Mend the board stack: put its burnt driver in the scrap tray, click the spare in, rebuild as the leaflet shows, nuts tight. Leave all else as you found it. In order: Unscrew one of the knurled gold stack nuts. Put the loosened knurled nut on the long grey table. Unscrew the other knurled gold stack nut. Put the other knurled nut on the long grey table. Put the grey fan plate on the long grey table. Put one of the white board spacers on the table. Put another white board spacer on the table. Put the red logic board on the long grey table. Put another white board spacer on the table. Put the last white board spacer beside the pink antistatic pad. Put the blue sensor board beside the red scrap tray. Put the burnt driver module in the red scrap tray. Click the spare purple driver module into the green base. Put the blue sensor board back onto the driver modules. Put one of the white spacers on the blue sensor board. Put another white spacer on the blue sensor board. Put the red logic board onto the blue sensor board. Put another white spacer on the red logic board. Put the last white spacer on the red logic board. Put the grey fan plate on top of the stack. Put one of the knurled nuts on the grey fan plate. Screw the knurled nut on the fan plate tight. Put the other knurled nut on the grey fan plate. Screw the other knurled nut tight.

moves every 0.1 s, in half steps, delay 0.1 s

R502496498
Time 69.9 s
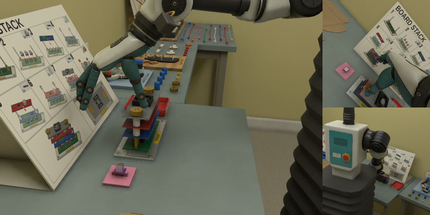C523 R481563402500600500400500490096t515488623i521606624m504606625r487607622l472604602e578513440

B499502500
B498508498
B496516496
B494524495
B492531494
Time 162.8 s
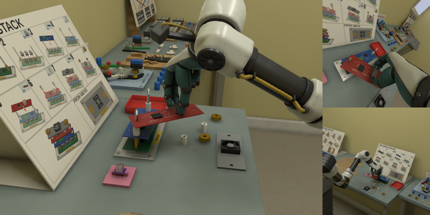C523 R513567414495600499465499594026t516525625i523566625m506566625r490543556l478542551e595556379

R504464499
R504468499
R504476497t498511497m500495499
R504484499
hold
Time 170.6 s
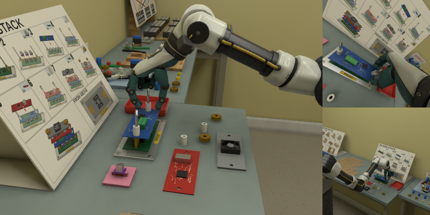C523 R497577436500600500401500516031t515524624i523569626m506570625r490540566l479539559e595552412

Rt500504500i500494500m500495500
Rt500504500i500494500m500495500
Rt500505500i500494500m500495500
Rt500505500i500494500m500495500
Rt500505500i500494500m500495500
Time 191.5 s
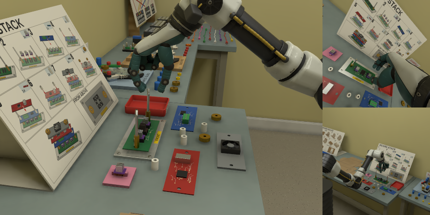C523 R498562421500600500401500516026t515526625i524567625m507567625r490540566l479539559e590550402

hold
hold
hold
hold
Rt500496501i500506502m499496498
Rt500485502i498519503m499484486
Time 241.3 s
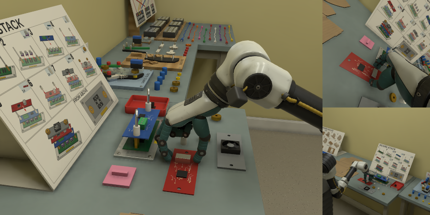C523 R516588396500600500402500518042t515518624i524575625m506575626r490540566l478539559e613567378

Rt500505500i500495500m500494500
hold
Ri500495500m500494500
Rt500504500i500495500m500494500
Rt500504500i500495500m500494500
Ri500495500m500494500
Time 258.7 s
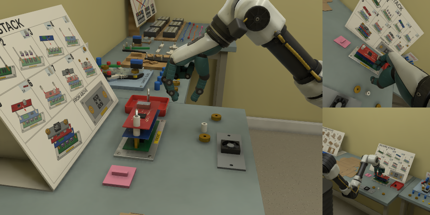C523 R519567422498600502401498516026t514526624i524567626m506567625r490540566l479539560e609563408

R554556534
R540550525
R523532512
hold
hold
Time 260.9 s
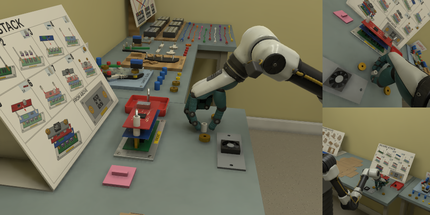C523 R531588431500600500401500516018t515530624i524561625m506563625r490540566l479539560e630568420

Ri500495500m500495500
Rt500503500i500496500m500495500
Rt500503500i500496500m500495500
Rt500503500i500495500m500495500
Rt500499500i500495500m500501500
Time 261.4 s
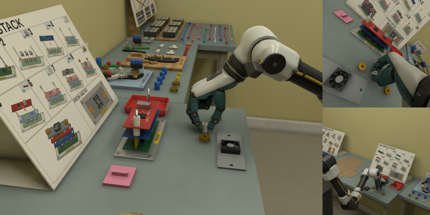C523 R531588431500600500401500516008t515533624i524555625m506557626r490540566l479539560e630568420

Rt500502499i500499499m500498499
Rt500508498i499499499m500496498r500500499l500500499
Rt501510497i499498498r500500497l500500497
hold
Rt500508498i499496499m499494498r500500497
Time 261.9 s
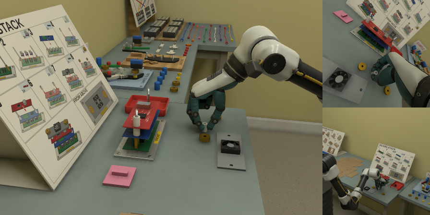C523 R531588431500600500401500516006t516534624i524553625m506556626r490540564l479539558e630568420

R502494498r500500497l501501498
R502490498l501501498
R502484498r500500497l501501498
R502476500m500495497r500500497l500500498
R500470500
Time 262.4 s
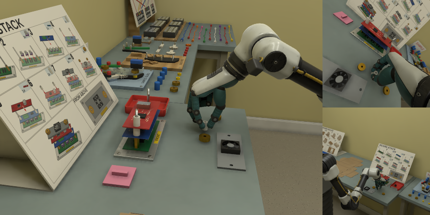C523 R532586431500600500401500516005t516534624i523552625m506556626r490540560l479540555e629567420

R498458498t499508498r500501497l500500498
R496440499500500502500
R482424500
R462416504500500502500i499498499r499501499l500501499
R440418506500500502500
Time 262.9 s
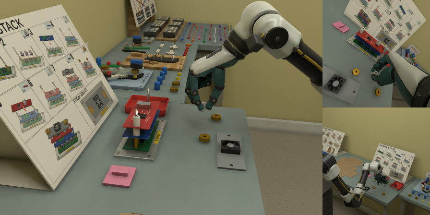C523 R529572431499600500401499516005t515534624i523552625m506556625r490541557l479540552e624564423

R426430509500500502500
R413446512r500502499l500501499
R407462513500500502500
R410482510501500504500t500510497i500496498m500494497
R420500510t500511496m500493496
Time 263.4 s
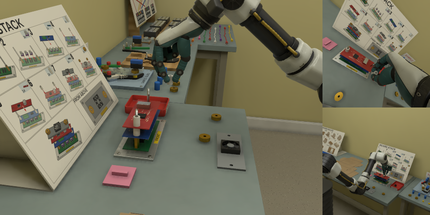C523 R507559435498600500401498516005t515534624i523553625m506556625r490543556l478542551e600554417

R444514507
R474514503i499497499
R496512499m500492497
Rt499507498i499499500m500494498
hold
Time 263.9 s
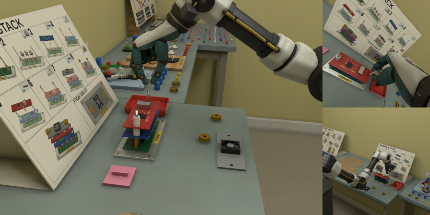C523 R497562436497600500401497516004t515535624i524552625m507556625r490543556l478542551e592548413

R504496497500500502500m499493497
hold
R502496500
R500496498504500501500
R499498496511500502500
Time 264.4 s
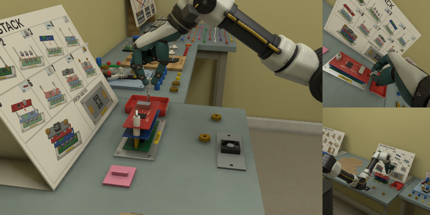C523 R497562436496600501401496516005t515535624i523553625m506556626r490543556l478542551e592549413

R501502494511500502500
R503506493506500501500
R502508498
R502508500
R502508500t499508498
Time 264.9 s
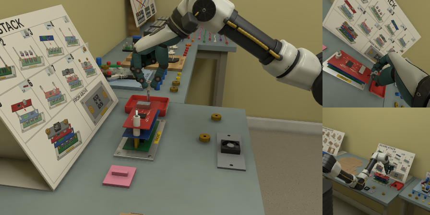C523 R497564436496600506401495516005t515535624i523553625m506556626r490543556l478542551e593550411

R502508498
R502510498
R502510498
R502508498
R502504498
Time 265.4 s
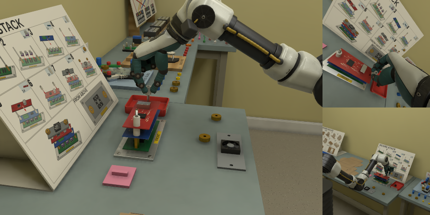C523 R497567436495600506401495516005t515534624i523552625m506556625r490543556l478542551e593551411

Rt499511497i500498499m500492496
Rt500512496i500497499
hold
Ri499498499
R504500497
R503498495
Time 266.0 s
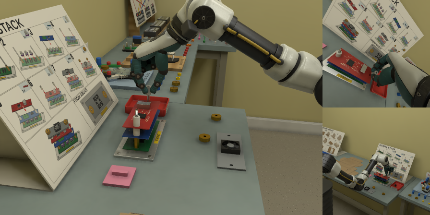C523 R497567436495600506401494516004t515535624i523552624m507556625r490543556l478542551e594551410

R503500495
R504504497
R502502498
R502498498
hold
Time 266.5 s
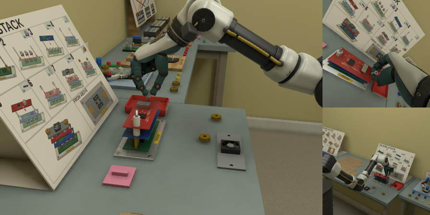C523 R497568436496600506401495516004t515535624i523552625m507556625r490543556l478542551e594552410

hold
R502506498
R502516500t499511497i500498500m499491496
R502518500
R502510498
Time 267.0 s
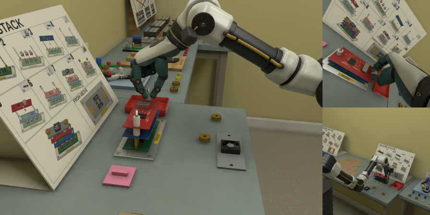C523 R497571436496600506401495516005t515535624i524553625m506556625r490543556l478542551e595552410

R502502498
hold
hold
R502498498t500506499i500499500m500495498
Rt500499500i500499500m500499500
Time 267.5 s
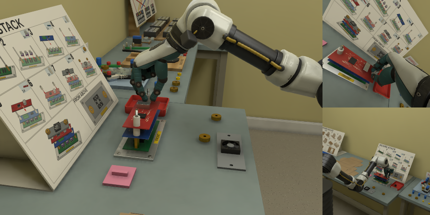C523 R497572436496600506401495516004t515535624i524552625m506556626r490543556l478542551e595553410

Rt500498500i500502500m500502500
R502494498t500496500i500505500m500504500
R502490498t500490500i500515500m500512500r500499502l500499501
R502482500t500478500i500528500m500524499r500496504l501498504
R504474499t500482500r500499505l500499503
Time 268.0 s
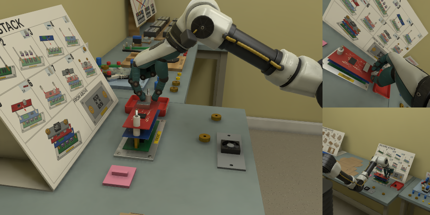C523 R497571436496600506401495516020t515528625i524561625m506564626r490543557l478542551e595552410

R504464497i500515500m500513500r500499503l501498505
R502454498m500503500r500501505l500500503
R505448497l500500503
R525456485l500500502
R549470470498500498500t500501500r500500502
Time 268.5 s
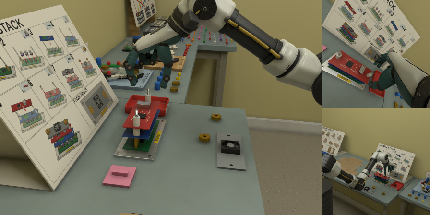C523 R498561435495600506401494516054t515512625i524581626m506581625r490541564l478540557e593550411

R571490457497500496500
R584504450497500496500l501500501
R589522447497500496500r500499501
R587534447495500497500
R585546448l500499501
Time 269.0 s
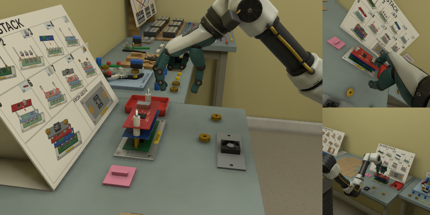C523 R517562424497600504401496516053t515513625i524581626m506581625r490541565l479540559e604560408

R583550448495498497500
R580552451
R576554454497500496500
R567554460497500496500
R554548466497500496500
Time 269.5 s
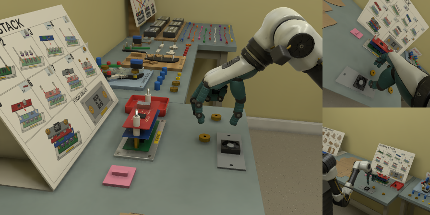C523 R537576412499600501401498516053t515513625i524581626m506581625r490540566l478539560e624572399

R533530481
hold
hold
hold
hold
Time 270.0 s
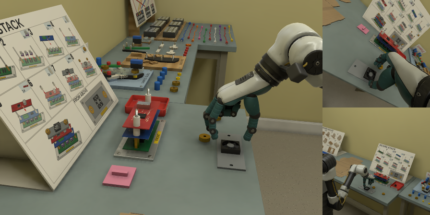C523 R542582409500600500401500516053t515513625i524581626m506581625r490540566l478539560e633574393

R501508496
R503518495
R504522497
R502518500
R502514498
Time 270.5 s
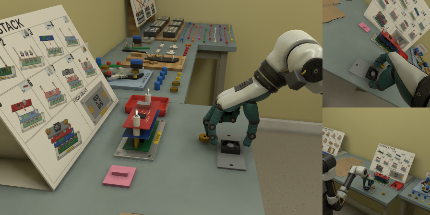C523 R543586408500600500401500516053t515513625i524581626m506581625r490540566l478539560e635575393

R502510498
hold
hold
hold
Rt500505500i500495500m500495500
hold
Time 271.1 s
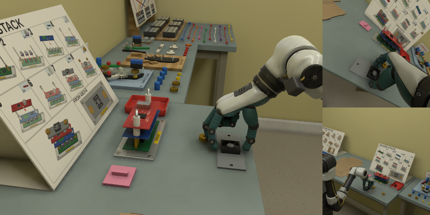C523 R543588408500600500401500516053t515513625i524581626m506581625r490540566l478539560e636575393

Rt500505500i500495500m500495500
Rt500504500i500494500m500495500
Rt500504500i500494500m500495500
Rt500504500i500494500m500495500
Rt500501500i500494500m500495500
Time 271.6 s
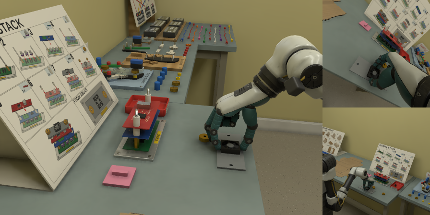C523 R543588408500600500401500516038t515519625i524572626m506573625r490540566l478539560e636575393

Rt500503499i499498499m500499499
Rt501511498i499496499m500497499r500500498l501500498
Rt501519496i499494498m500495498r500500497
Rt501519496i499492498m500493498l501500497
R502492498i499490498m500491497r500500497l501500497
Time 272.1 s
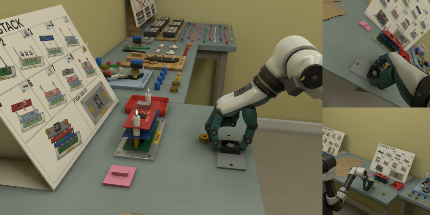C523 R543588408500600500401500516036t515521624i524571625m506572625r490540564l479539558e636575393

R502488498r500500497
R500484498l501500498
R500478498r500500497l500500498
R502472500
R492462502t502518496r500501497l500500498
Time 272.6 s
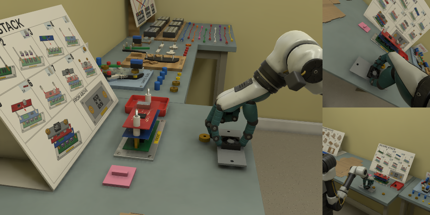C523 R542585408500600500401500516035t515521624i524571625m507571625r490540560l479539554e635575393

R473452506
R449444510
R431440514r499501498l500501499
R422438518
R418438519
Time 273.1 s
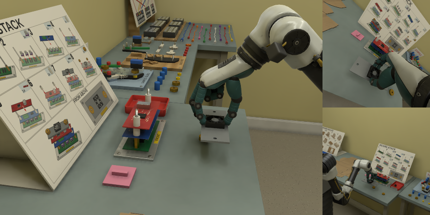C523 R531572411500600500401500516035t515521624i524571625m507571625r490541557l479540552e621571396

R418442519
R416444519m499492498r500502499l500501499
R412454518
R408466519
R412484520
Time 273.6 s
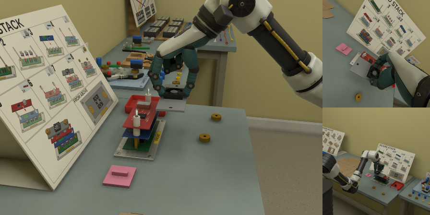C523 R508560417501600500401501515035t515521624i524571625m506571625r490543556l478541551e598558400

R424500518500502502500
R448512513
R476514505
R496510501
hold
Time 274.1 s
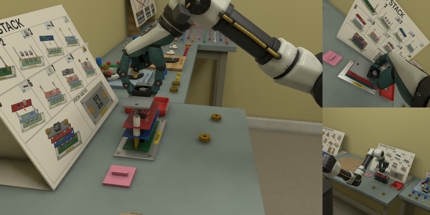C523 R494562421501600500401501516035t515521624i524571625m506571625r490543556l478541551e587548400

hold
hold
R502498498
R503498495
R503502495
R504504497
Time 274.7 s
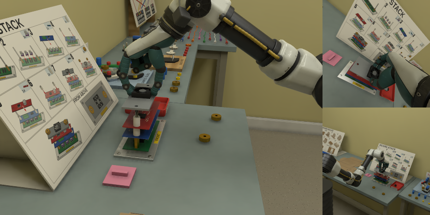C523 R494562421500600500401500516035t515521624i524571625m506571625r490543556l478541551e588548400

R502508500
R502508500
R502508498
R502508498
R502508498
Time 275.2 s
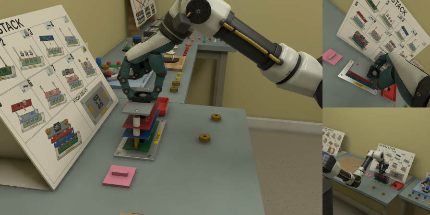C523 R494565421500600500401500516035t515521624i524571625m506571625r490543556l478541551e589549400

R502506498
R502502498
hold
hold
hold
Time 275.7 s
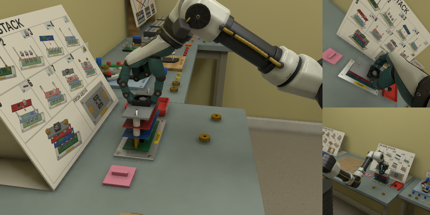C523 R494567420500600500401500516035t515521624i524571625m506571625r490543556l478541551e589550400

Rt502517497i499491498l500501500
R502500498t501508499i500496499m500496499
Rt500499500i500501500m500501500l500499500
R504498497t500498500i500503500m500503500l500499500
R504496497t500496500i500505500m500505500
R502490498t500494500i500508500m500507500r500498502l501500501
R502482500t500494500i500507500m500507500r500499504l501499503
R502470500t500497500i500504500m500504500r500497505l501499506
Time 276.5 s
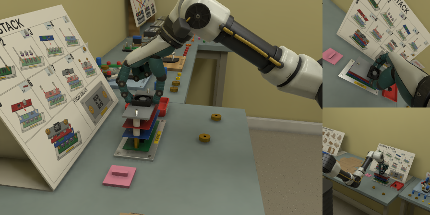C523 R494566420500600500401500516047t515516624i524578625m506577625r490542557l478541551e589550400

R508462498m500501500r500499506
R528462496t500501500i500499500
R556474497r500501504l500500502
R583492497r500500502l500500502
R597508496r500500502
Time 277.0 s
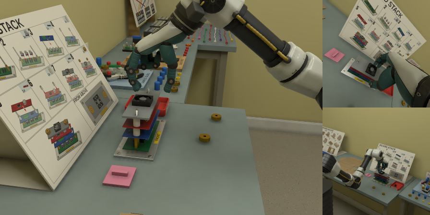C523 R502560420500600500401499516050t515514624i524579625m506580625r490541564l478540558e591551401

R601528494
R595544495r500500501l501500501
R583560495
R571572496
R550576496
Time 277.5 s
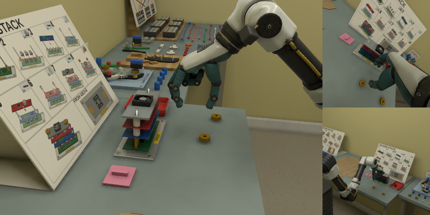C523 R525570419499600500401499516050t515514624i524579625m506580625r490540566l479540559e612565406

R530570498
R512542498
hold
hold
R502496498
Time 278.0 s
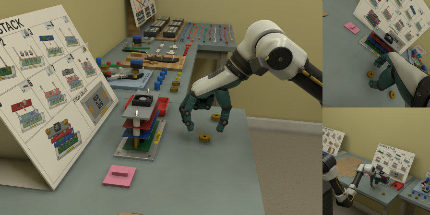C523 R530582419500600500401500516050t515514624i524579625m506580625r490541566l479540559e624570406

R502498498t500505500i500495500m500495500
R502508498
R504518497m500495500
R504520497t500504500m500498500
R502518498t500499500
R500514498t501506499i500496499m500497499r500500499l500500499
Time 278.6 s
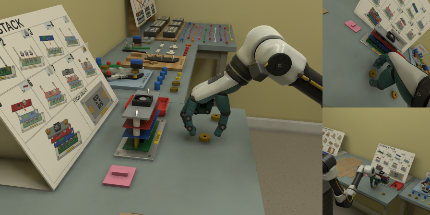C523 R530586419500600500401500516040t515519624i524574625m506574625r490541566l479540559e625571405

R502508498t501500500i500499500m500499500r500500501l500499500
R502502498t501500500
Rt500498500r500500501l500500501
Ri500501500m500501500
hold
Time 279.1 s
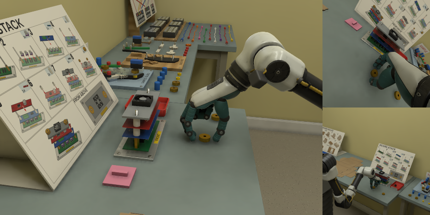C523 R530588419500600500401500516038t515520624i524573625m506573625r490540566l479539560e626571405

Rt499504500i500495500m500495500
R502496500i500495500m500495500
Rt500504500i500495500
Rt500504500i500495500m500495500
Ri500495500
Rt500503500i500495500m500495500
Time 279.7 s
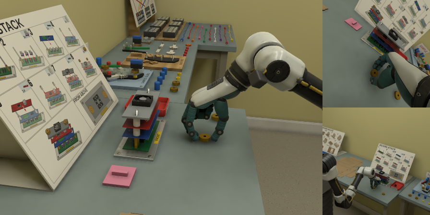C523 R530588419500600500401500516027t515525624i524567625m506567625r490540566l479539560e626571405

Rt500504500i500495500m500495500
Ri500495500m500495500
Rt500499500i500495500m500499500
Rt500504499i499498499m500498499r500500499
Rt501512497i499496498m500496498r500500497l500500498
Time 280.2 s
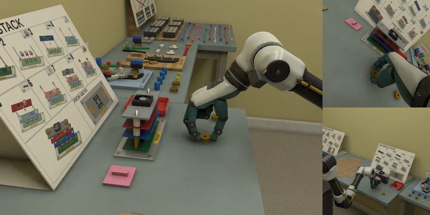C523 R530588419500600500401500516021t515526625i524561626m506563626r490540566l479539560e626571405

Rt502518495i498495497m500493497l501500497
Rt501513497m500495498r500500497
R502494498t501513496i499493498m500493497r500500497l501501497
R502490498t501513497r500500497
R502486498r500500497l500500498
